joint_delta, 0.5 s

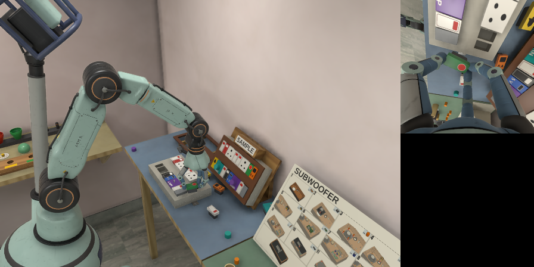R joints 1 13 108 0 48 6, 429 -8 893, 0 0 -100, 99 -13 0, 31, tips 0 -50 147, 8 6 146, -8 6 146. Torso joints 178. Base. Camera 60 -991 1735, 31 80 -51, 93 -38 -2

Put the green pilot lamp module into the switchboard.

R420562414483525450485t500515498i493492495m508491494 B500500500
